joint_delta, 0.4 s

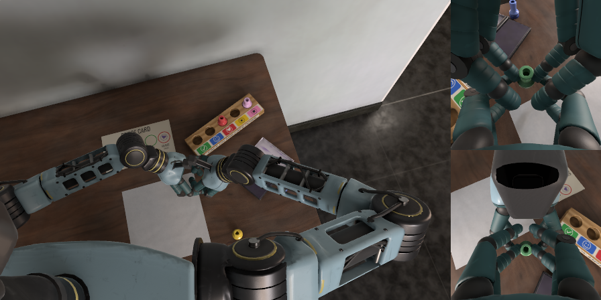R joints 34 67 -74 126 63 -40 70, 341 -110 76, 15 56 -81, 97 -25 0, 9, tips 19 -12 131, 19 13 131, -19 14 129, -19 -13 129. L joints 36 19 -73 90 70 -55 40, 342 -106 36, -16 -64 -75, -97 25 0, 36, tips 19 26 131, 19 -26 131, -19 -25 131, -19 26 131. Torso joints 722. Base. Camera 62 -232 998, 36 5 -93, -3 -100 -7

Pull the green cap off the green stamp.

Rt500499500i500501500m500484493r500516493 L501504499505495499504500t500500500i500500500m500500500r500500500 B500500500
